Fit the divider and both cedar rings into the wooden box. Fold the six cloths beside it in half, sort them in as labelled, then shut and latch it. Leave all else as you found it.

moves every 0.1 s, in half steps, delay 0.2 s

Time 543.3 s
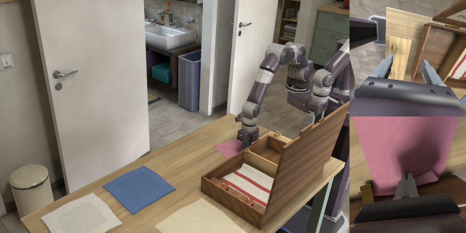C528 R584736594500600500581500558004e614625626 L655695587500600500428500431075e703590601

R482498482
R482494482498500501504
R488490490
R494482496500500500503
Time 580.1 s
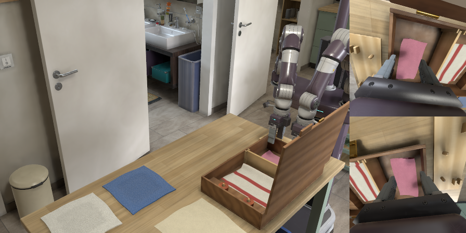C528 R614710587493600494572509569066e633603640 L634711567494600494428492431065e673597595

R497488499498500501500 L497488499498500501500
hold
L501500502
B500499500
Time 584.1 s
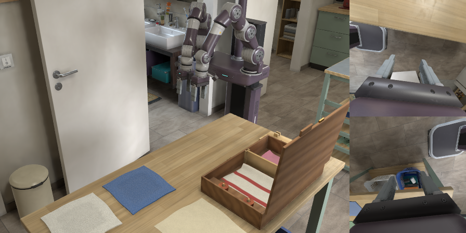C528 R513705701492599492572511569066e532602755 L533705680493599492428490432065e573595709

B541473500
B544471500
B540473500
B530480500
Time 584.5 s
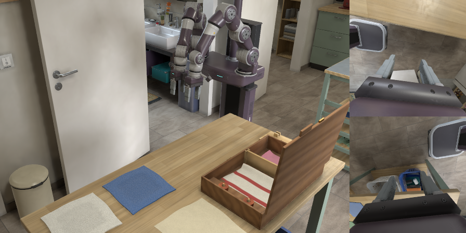C528 R497705698492599493572511569066e514602752 L517705677493599493428490432065e555595706

B516489500
B506496501
B507497506
B515495512
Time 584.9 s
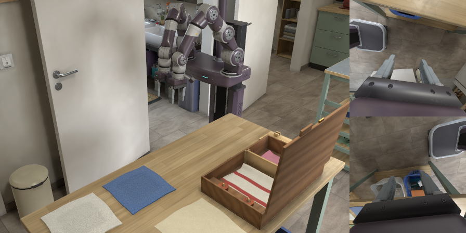C528 R483706696493599493572510569066e504601751 L503706675493600493428490431065e545595705

B524491518
B532488524
B539485529
B545484534
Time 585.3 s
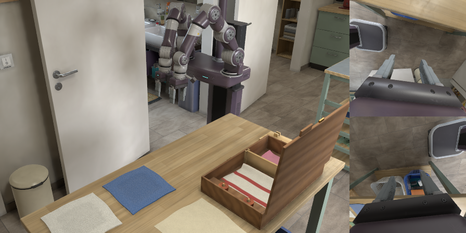C528 R481705690492599492569511571066e496602743 L502705670493599492431489429065e539595700

B551482539
B556480543
B560478546
B564478548
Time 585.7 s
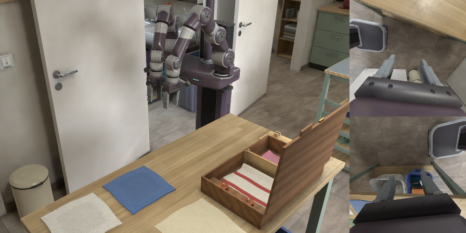C528 R471705673493599491561511578066e480602727 L493705655494599492439490422065e528595688

B567477550
B568476551
B568476552
B568477552
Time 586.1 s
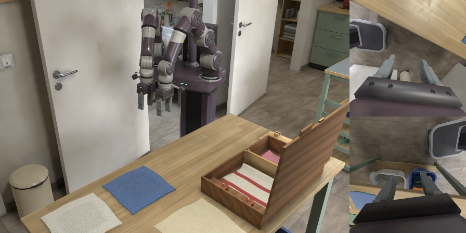C528 R460705648495599491549511586066e461602702 L485705633495599491450490414065e514595671

B566477550
B563478548
B560479546
B556480542
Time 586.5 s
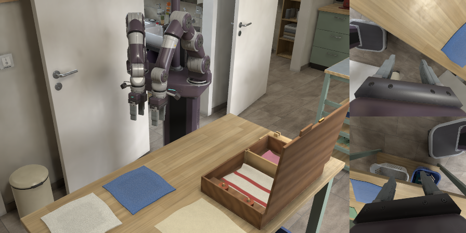C528 R453705621496599490536511593066e447602676 L480706610497599490464490407065e504595653

B550482538
B544484534
B538486529
B531488523
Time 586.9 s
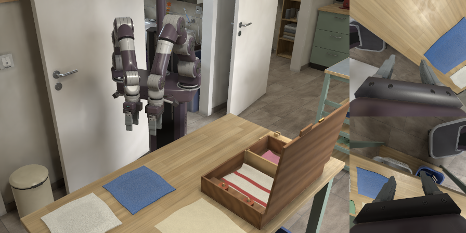C528 R451706598497599490525511596066e438602653 L479706591498599490475490404065e498595637

B523491517
B515494511
B507497506
B503497505
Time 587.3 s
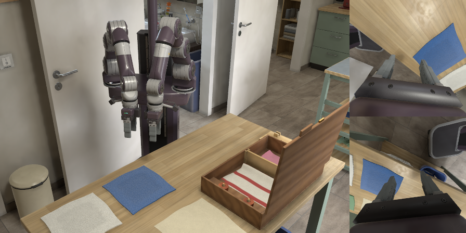C528 R451706586498599490518511598066e435601642 L479706581499599490481490402065e495595629

B504493509
B508486516
B513478524
B518471532
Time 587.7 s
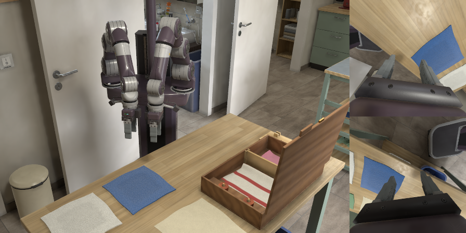C528 R452705585498599489516511598066e433602640 L480705581498599490484489402065e494595628

B522465539
B526461546
B529456552
B532451557
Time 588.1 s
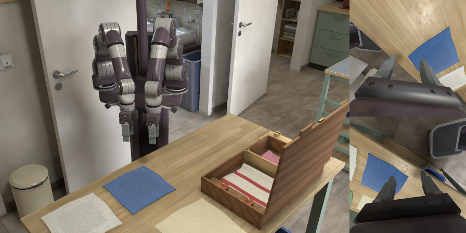C528 R448705578499599489506511599066e424602630 L477705576500599490493490401065e486595625

B535448561
B537445565
B539442568
B541440570
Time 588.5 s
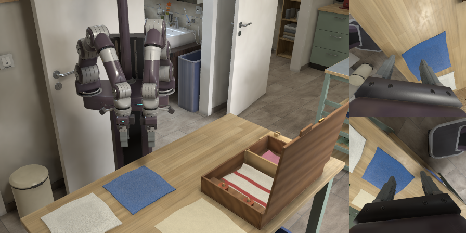C528 R446705566501599489489511599066e413602612 L475705569501599490511490401065e475595618

B542439571
B541439572
B541440572
B540441570
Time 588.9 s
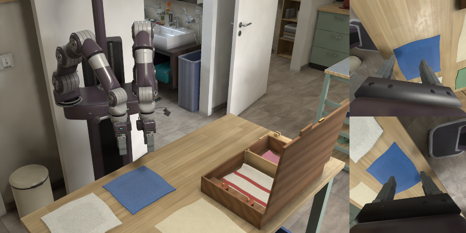C528 R446705551503599490469511595066e404602589 L473705559503599490531490405065e463595608

B539443567
B537445564
B535448560
B531452556
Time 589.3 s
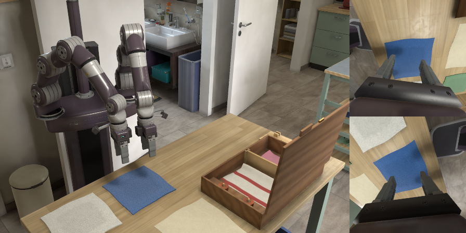C528 R449705535505599491449511585066e401602566 L474705549506599491551490415065e454595596

B528457551
B525462544
B521468537
B517474531
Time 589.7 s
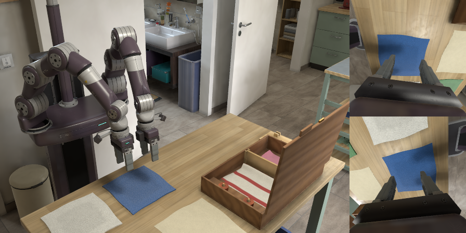C528 R453705525507599492437511577066e401602548 L476705543507599492562490423065e449595586

B512480524
B508486516
hold
hold
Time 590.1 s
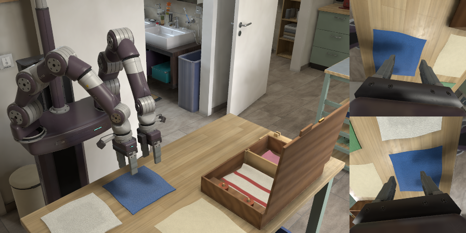C528 R456706520507599492431511572066e402602540 L477706540507599493569490428065e447595581

hold
hold
hold
hold
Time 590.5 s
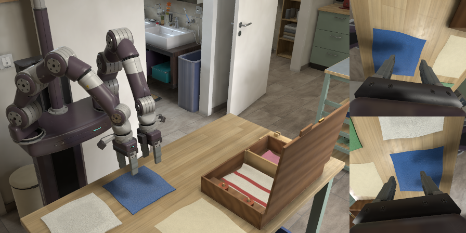C528 R457705521507599492431511571066e402602540 L477705540507599493569490428065e447595581

hold
hold
hold
R498526510501500502504 L497526508501500502504
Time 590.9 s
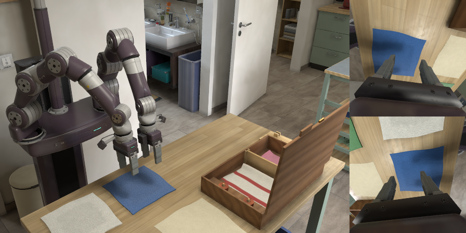C528 R457705520507599492431511571066e402602540 L477705540507599493569490428065e447595581

R497556515504502504507 L497554515504502504507
R497570520507502505500 L498570519504502504500
R497568520506502504504 L498568519504502504504
R493566522504502504500 L497566520504502504500
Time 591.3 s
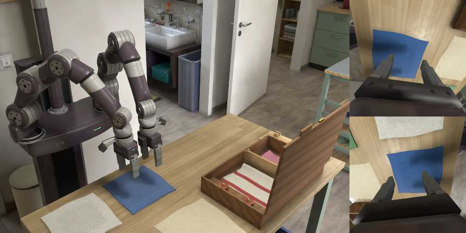C528 R456713522505600494431508572073e407607539 L477713542505600495569493428072e451600577

R493564522504502504503 L495564521504502504503
R493566522506502504500 L495566521504502504500
R496562518505502502500 L496562518504502503500
R496538511503500501500 L497538513
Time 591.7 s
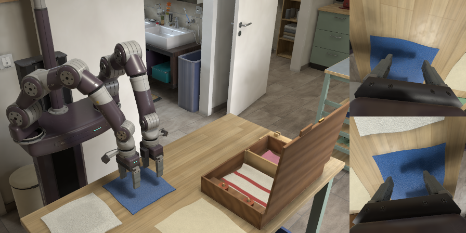C528 R456727526501600498432502573080e413616538 L477728546501600498568498427079e458609571

R498512505 L498512505500500500500
R497498504500500500500
R496498502
hold
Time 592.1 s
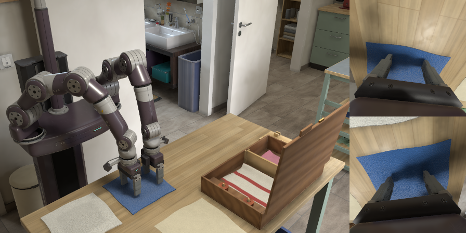C528 R456734528500600500432500574080e416620539 L477735548500600500567500426079e460613570

R497502499 L499500498
R497504499 L500504500
R498506501 L498506501
R498506501 L498506501
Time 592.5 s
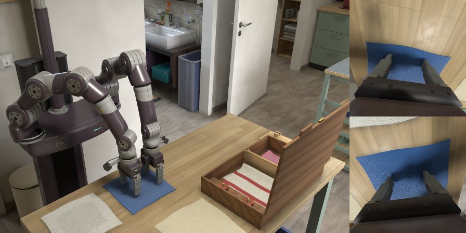C528 R455735528500600500432500574080e416620538 L477735548500600500567500426079e460613569

R498506501 L498506501
R498506501 L498506501
R498506501 L496506502
R500506500 L496508502
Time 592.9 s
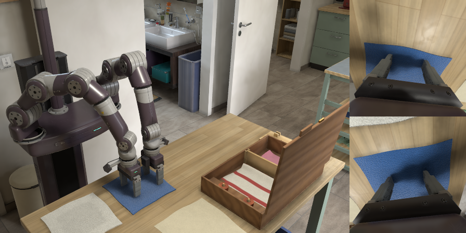C528 R455737528500600500432500574080e417621538 L477736548500600500568500426079e460614569

R498496501 L498498501
hold
hold
hold
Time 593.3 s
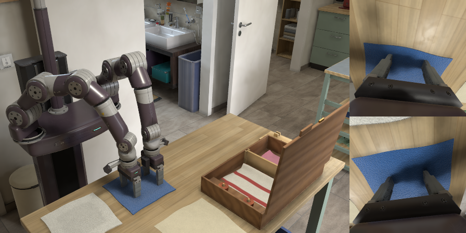C528 R455737529500600500432500574080e417621538 L477736548500600500568500426079e460615569

hold
hold
R487478487500496500500
R473460469500494500500
R460462457
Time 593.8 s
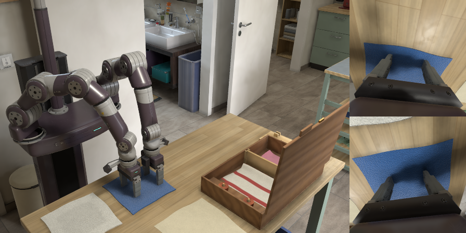C528 R455737528500600500432500573080e416620538 L477737548500600500568500426079e460614569

R451474451
R445486445
R443494441
R442496440
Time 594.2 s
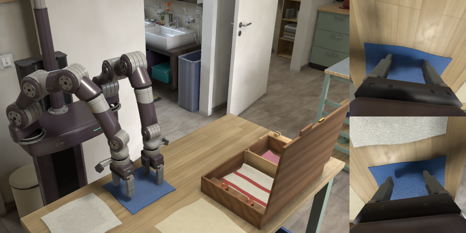C528 R447730519501600500430500572080e409614532 L477736548500600500567500426079e460614569

R442496440
R443500441
R446508447
R452520450
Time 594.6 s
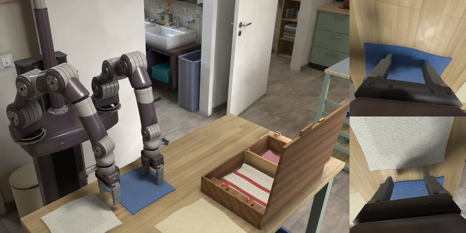C528 R435729506501600501430500572080e402612524 L477736548500600500567500426079e460614569

R460526457
R477518476
R490508494
L498500501500500500500
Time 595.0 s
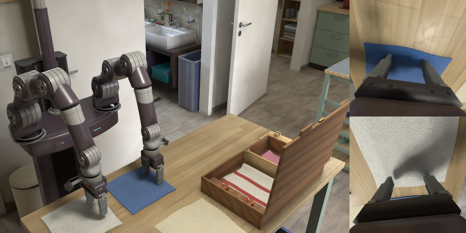C528 R426733497500600501430500572080e399614517 L477736548500600500567500426079e460614569

hold
hold
hold
hold
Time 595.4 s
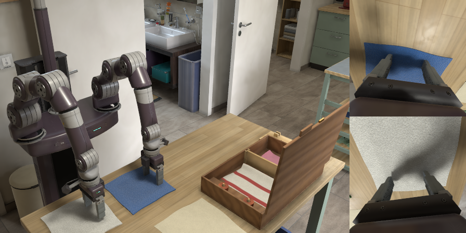C528 R426734496500600500431500572080e400614517 L477737548500600500567500426079e460615569

R498502501
R498506501
R500508500
R500506500
R498506501
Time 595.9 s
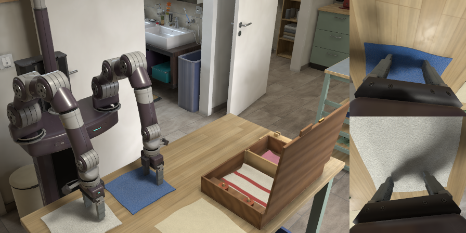C528 R426735496500600500431500572080e400615516 L477737548500600500567500426079e460615569

R498506501
R498506501
R498506501
R498506501
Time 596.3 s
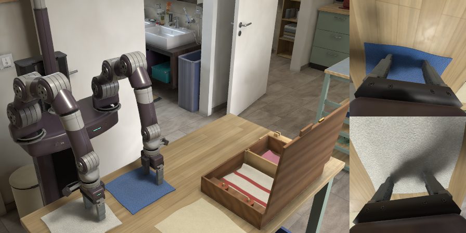C528 R426737496500600500431500572080e401617516 L477737548500600500567500426079e460615569

R499506503
R498498501 L498498501
hold
hold
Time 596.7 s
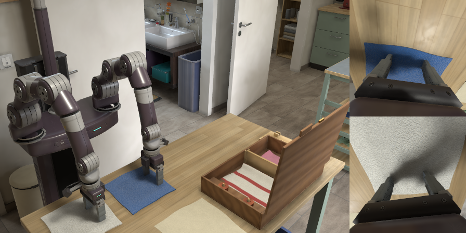C528 R426737496500600500430500572079e401617516 L477736548500600500567500426079e460614569

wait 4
R499500503 L498500501
hold
R498502501 L498502501
hold
hold
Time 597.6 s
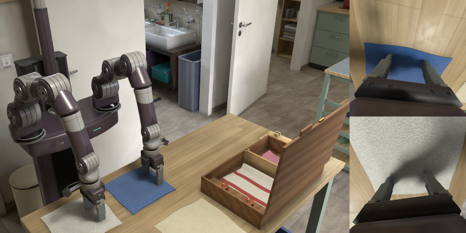C528 R426737496500600500430500572079e401617516 L477737548500600500567500426079e460615569

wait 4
B500501500
B500506500
B500512500
B500520500
B500527500
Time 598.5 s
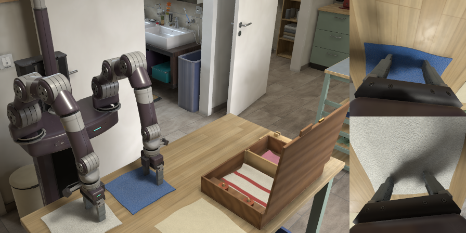C528 R426737497500600501430500572079e402617517 L477737548500600500567500426079e462615570

B500534500
R503502505 B500540500
R502502504 B500546499
B500552499
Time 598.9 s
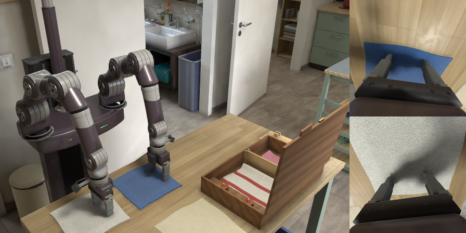C528 R435737505500600500430500572079e412617527 L486737557500600500567500426079e472615580

B501556499
B501561500
B500565500
B500568499
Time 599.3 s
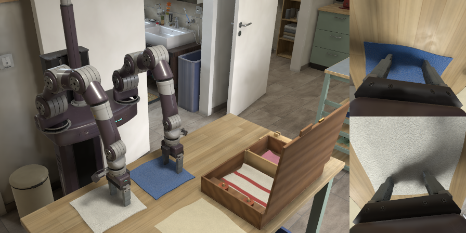C528 R451737521500600500431500572079e429617543 L502737572500600500567500426079e489615596

B500571499
B500573499
B500574500
B500575500
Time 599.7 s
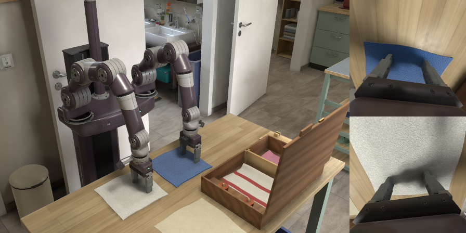C528 R472737541500600500431500572079e450617563 L523737592500600500567500426079e510615616

B500575499
B501574499
B501572499
B500570499
